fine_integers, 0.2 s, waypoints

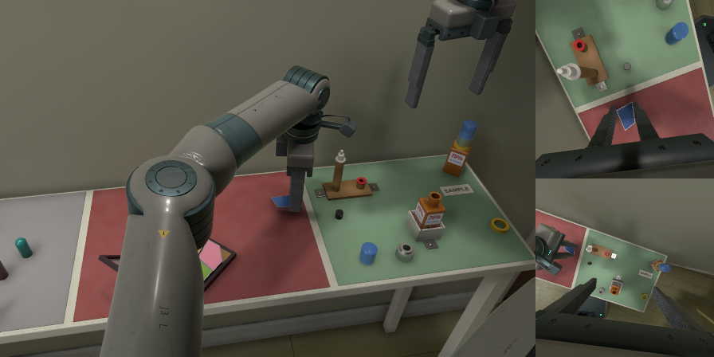R 599 -433 1049, 0 0 -100, -6 -100 0, 128. L 668 -183 813, -1 0 -100, -89 45 1, 38. Camera 85 150 1489, 67 -31 -68, -40 -92 2
59875,-43346,104938,-31368,968,32,12800,66814,-18287,81284,16473,-26713,-106,3752

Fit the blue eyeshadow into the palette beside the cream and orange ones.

59855,-43319,104963,-31371,967,28,12800,66612,-16523,83567,16935,-26418,-129,3341
